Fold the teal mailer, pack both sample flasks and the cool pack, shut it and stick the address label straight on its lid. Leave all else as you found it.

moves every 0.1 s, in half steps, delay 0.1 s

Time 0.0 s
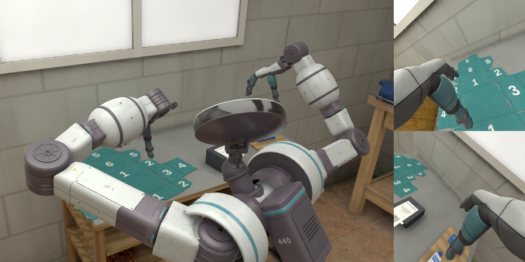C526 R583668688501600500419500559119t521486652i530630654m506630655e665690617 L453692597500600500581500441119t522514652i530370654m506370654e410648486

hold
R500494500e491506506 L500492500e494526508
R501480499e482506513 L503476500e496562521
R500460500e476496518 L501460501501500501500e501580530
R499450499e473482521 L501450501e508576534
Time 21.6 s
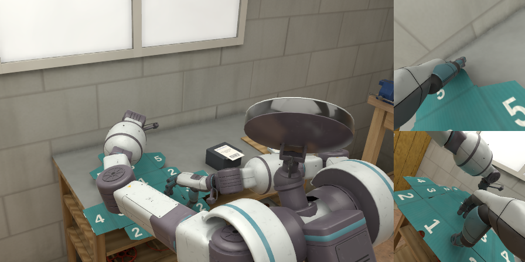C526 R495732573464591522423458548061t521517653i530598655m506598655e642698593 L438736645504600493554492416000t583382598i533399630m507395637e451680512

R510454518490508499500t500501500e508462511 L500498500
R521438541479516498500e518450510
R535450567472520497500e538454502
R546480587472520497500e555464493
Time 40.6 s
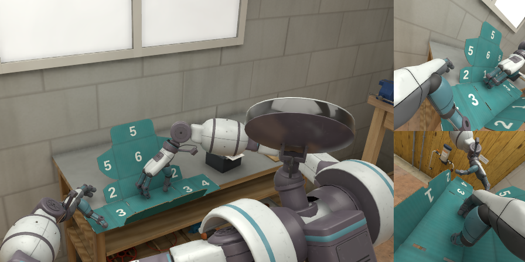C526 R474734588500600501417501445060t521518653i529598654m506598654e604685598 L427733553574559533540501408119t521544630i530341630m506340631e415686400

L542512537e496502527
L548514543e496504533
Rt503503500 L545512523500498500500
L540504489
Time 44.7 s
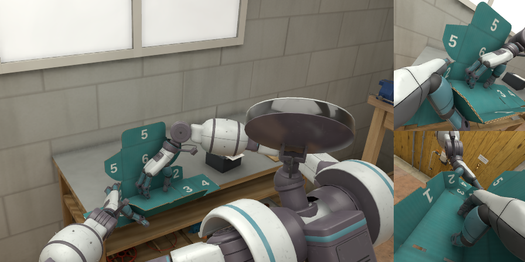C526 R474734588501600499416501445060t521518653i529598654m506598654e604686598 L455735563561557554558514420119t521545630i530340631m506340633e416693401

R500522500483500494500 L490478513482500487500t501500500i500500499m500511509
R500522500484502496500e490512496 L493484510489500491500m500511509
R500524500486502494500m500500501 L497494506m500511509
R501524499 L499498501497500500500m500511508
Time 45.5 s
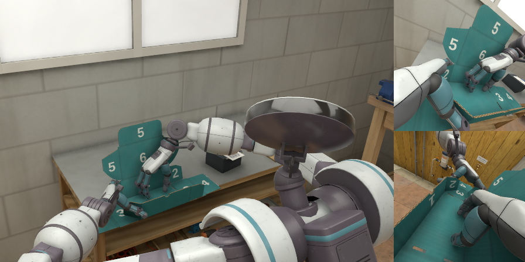C526 R474733588506599489416499445060t521517653i530598655m505598654e600686597 L454731564566557548558501419119t520543631i530343632m506355645e414683405

Rm501501502 L493504504t501495503i500503503m500505502
Lt500496502i500503503m500505503
Li500503503
Rt503505500 Li500502502
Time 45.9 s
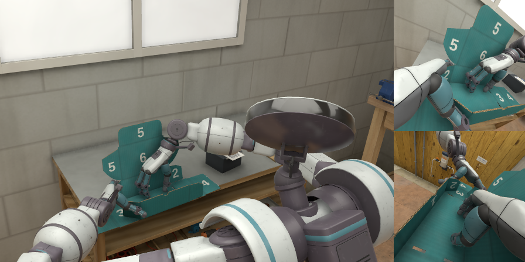C526 R474733588505599489416498445059t522518653i530598655m506597654e600686597 L453731564566557548558501419119t521538634i530346635m506358647e414683405

Rm501502502
Lm501503501
Rt502505500
hold
Lt499498501
Rt501504500m501503502 Lt499497502i499502502m500504502
Li499503502
Lt500497503m500505502
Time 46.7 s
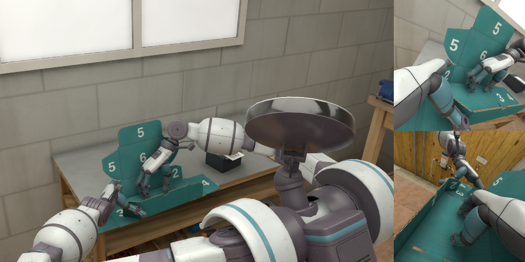C526 R474733588505599489416498445059t522518653i530598655m506597654e600686597 L453731564566557549558501419119t520537635i530346636m506359648e414683405

L500504503t500496503i500504502m500506502
Li500502501m500504501
Lt500500499i500500501m500501500
Rt500504500m501504502 Lt500502498i500498499m500499499
Lt500502498m500499499
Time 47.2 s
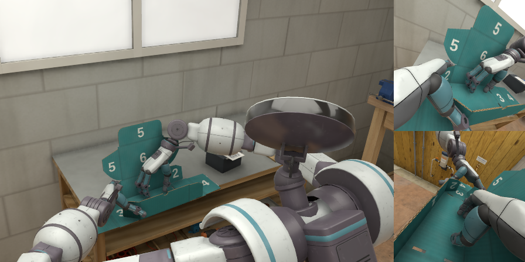C526 R474733588505599489416498446059t522518653i530598655m506597654e601686597 L453731564566557549559502419119t520536636i530347637m506359648e414683405

Lt500502498i500498498m500499499
Li500498498m500499499
Lt500503497i500496496m500496497
Rt500503499 Lt501506496i500495495m500490493
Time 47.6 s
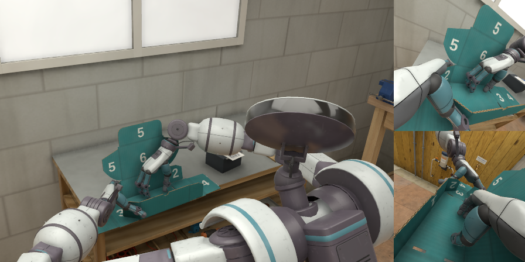C526 R474733588505599488416498446059t522519653i530598655m506598654e601686597 L453731564566557548558501419119t520539633i530345635m506357647e414683405

Lt501507496i500495495m500487489
Lt502506496m500489489
Rt499503500m501504503 Lt502504497i500499500m500491491
Lt500502498
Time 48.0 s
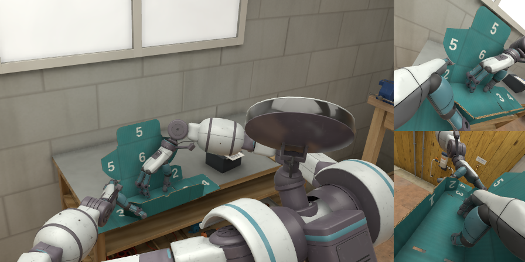C526 R474733588505599488416497446059t522519653i530598655m506598654e601687597 L453731564566557548558501419119t521545630i530339629m506344635e414683406

Rt499502501 Lt501502498
Rm501505502 Lt501502498i499501501
L499502501
Li499501500
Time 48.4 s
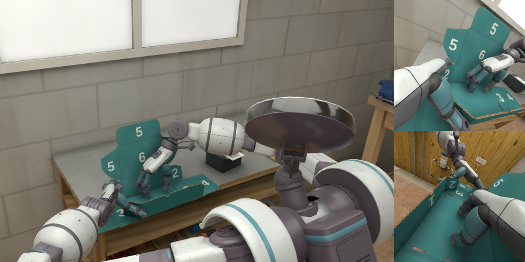C526 R474733588505599488416498446058t522519653i530598655m506598655e601687597 L453731564566557549558501419119t522545629i530340630m506340632e414683405

Rt499501500m500505502 Li500501500
L497502503i500501500
Lt500501498
Rt500501500
Lt500501499
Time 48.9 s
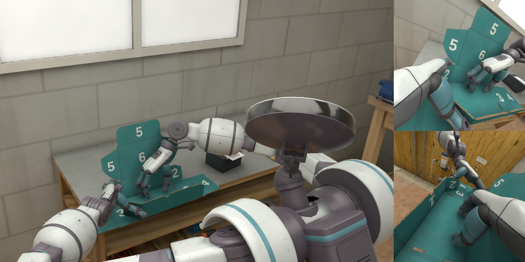C526 R474733588505599488416498445060t521519653i530598655m506599655e601687597 L453731564566557549558501419119t522545629i530341631m506340632e414683405

Rm500503502
Lt501501499i500499500
hold
hold
Rt501501500
Rm499502502 Lt501500499i500501500
Rt501500500
Rm499502501
Lt501500499
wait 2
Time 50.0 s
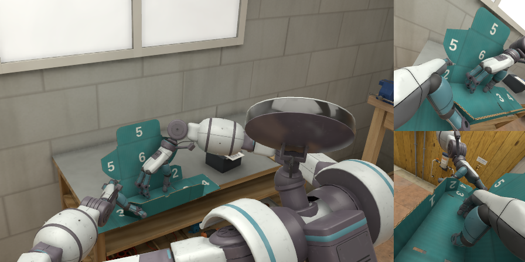C526 R474733587505599488416498445060t521518653i530598655m506599654e600687597 L453731564566557549558501419119t521545630i530341630m506340632e414683405

L501504504t501500500i500503504m500504504
Rt502501500 Li500507507m500507507
Rm500502502 L503506503i501500500m500510509
L503506503i500498498m500511509
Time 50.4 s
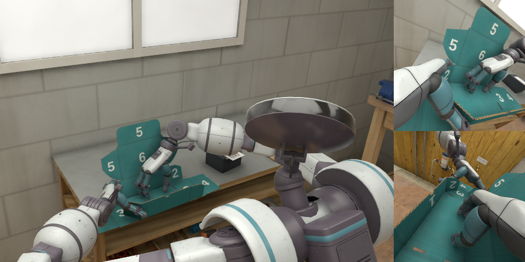C526 R474733587505599488417498445060t521518653i530598655m506599654e600687597 L453731564566557549558501419119t521545630i530344634m506345637e414683405

Rm500502502 L503506503m500511509
Rt502501500 Lm499511508
Lm499512508
Lt500496504i500505503m500501499
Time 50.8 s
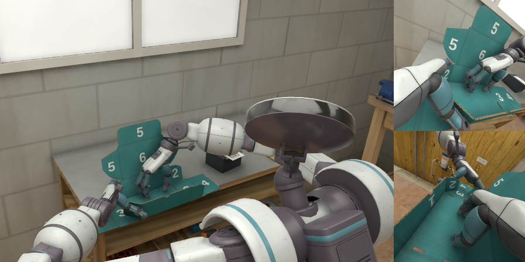C526 R474733587505599488417498445060t521518653i530598655m506598654e600687597 L454731564566557548558501419119t521545629i530340631m506356647e414683405

L499504504t500494504
L499504504t500492505i500506504m501499497
L496504504t500493504i500504503m501503501
Rt503502501 L494504506t500496503i500502502m500504502
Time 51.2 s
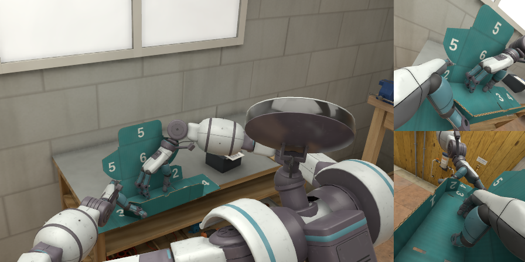C526 R474733587505599488417498445060t521517653i530598655m506598654e600687597 L454731564566557548558501419119t521541633i530345634m506356646e414683405

Rm500502502
hold
Lt501498501i500501501m500502501
hold
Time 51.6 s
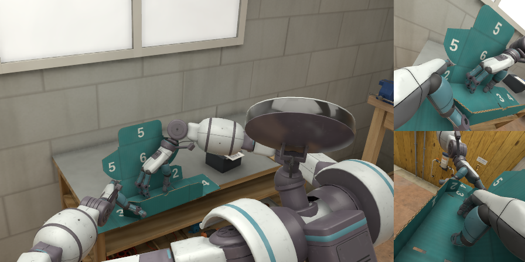C526 R474733587505599488417498445060t521518654i530598655m506599655e600687597 L453731564566557548558501419119t521539634i530346635m506359647e414683406

Rm499501501 Lm500502501
hold
Rt503501500 Li499501501
Lm500502501
hold
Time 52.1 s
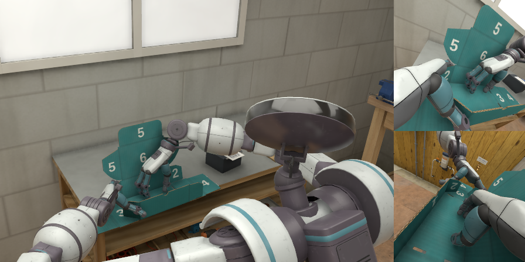C526 R474733587505599488417498445060t521518653i530598655m506599654e600687597 L453731564566557548558502419119t521538634i530347636m506359648e414683406

hold
Lt500499501m500501500
Lt500501500i501500500m500500499
Rt503501500 Lt500501499i500499499m500499499
Lm500499499
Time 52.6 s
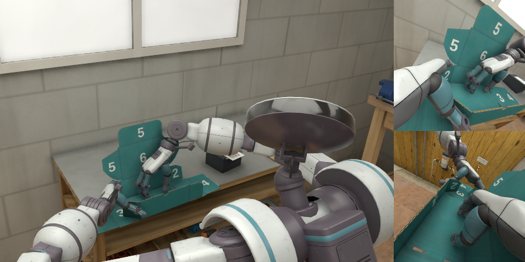C526 R474733587505599488417498445060t521518653i530598655m506598654e600687597 L453731564566557548558502419119t521539634i530347636m506359647e414683406

Lt500501498i500498498m500498499
Rm500501502 Lt500502499i500498498m500498499
Lt500504497i500495495m500495496
Rt504502500 Lt501504497i500495495m500490492
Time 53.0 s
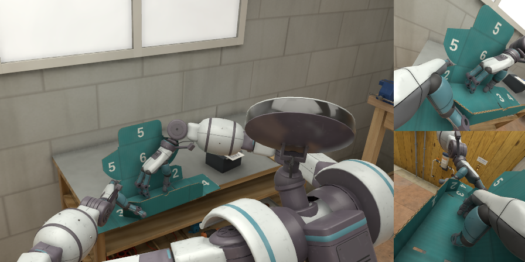C526 R474733587505599488417498445060t521518653i530598655m506598654e600687597 L453731564566557548558501419119t521541632i530344634m506357646e414683406

Lt501504497i500495495m500488489
Li500498499m500488489
Rm500500501 Li500500501m500491492
Lt501501499
